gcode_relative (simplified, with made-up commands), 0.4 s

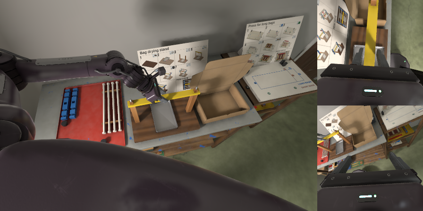R 319 -525 404, 65 42 -64, 33 -91 -26, 110. L 480 105 237, 29 -50 -82, -87 -50 0, 37. Base. Head 17 60. Camera 116 18 805, 47 15 -87, 30 -96 0

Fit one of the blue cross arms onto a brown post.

T2 G91 G1 X-0.9 Y2.8 Z5.2 A0.0 B0.0 C0.0 S50.1
